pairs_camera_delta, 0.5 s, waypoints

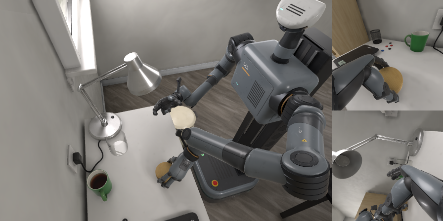R 7 -14 914, 11 35 -93, -95 30 0, 96, tips 17 -13 122, 29 106 123, 6 107 124, -13 41 66. L -1 259 840, -47 41 78, 35 -73 59, 78, tips 17 0 124, 28 -94 125, 6 -94 125, -13 -42 57. Camera 856, 2 -63 -78

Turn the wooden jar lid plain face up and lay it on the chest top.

R: position x=+0 y=+0 z=+0 rotation rx=+0.2 ry=+0.3 rz=-0.3 thumb thumb_x=+0 thumb_y=+0 thumb_z=+0 index index_x=+0 index_y=+0 index_z=+0 middle middle_x=+0 middle_y=-1 middle_z=+0 ring ring_x=+0 ring_y=+0 ring_z=+0 | L: position x=+0 y=+3 z=+3 rotation rx=-0.1 ry=-0.1 rz=+0.0 grip=-14 thumb thumb_x=+0 thumb_y=-16 thumb_z=+1 index index_x=-1 index_y=+8 index_z=+1 middle middle_x=+0 middle_y=+7 middle_z=+0 ring ring_x=+0 ring_y=+1 ring_z=+1
